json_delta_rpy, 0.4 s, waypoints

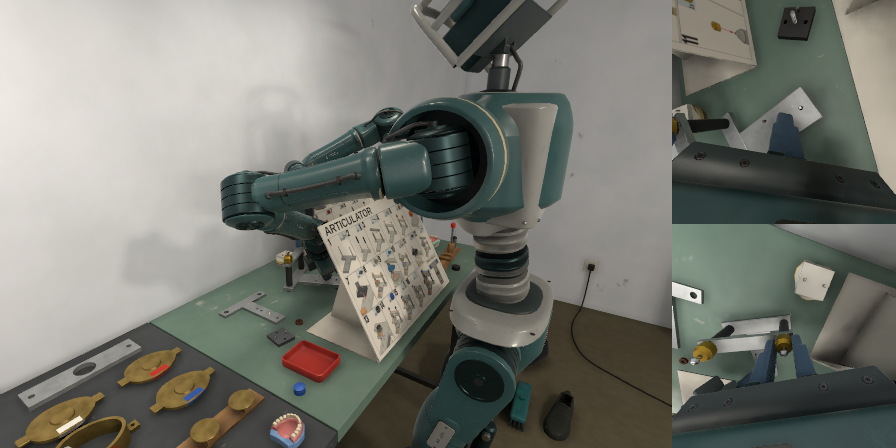R 541 -26 107, -1 -1 -100, 49 -87 0, 23. L 429 -5 33, 20 -51 -84, -82 39 -42, 0. Base. Camera -141 768 510, 54 -78 -32, -82 -57 -1

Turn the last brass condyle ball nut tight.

{"right": {"position": {"x": 1.9, "y": -0.1, "z": -1.0}, "rotation": {"roll": -0.3, "pitch": -0.8, "yaw": -41.9}, "grip": 0.00}, "left": {"position": {"x": 0.1, "y": -0.1, "z": -7.9}, "rotation": {"roll": 0.2, "pitch": 0.4, "yaw": 0.0}}, "base": {"forward": -0.1, "left": 0.2, "turn_left": 0.0}}
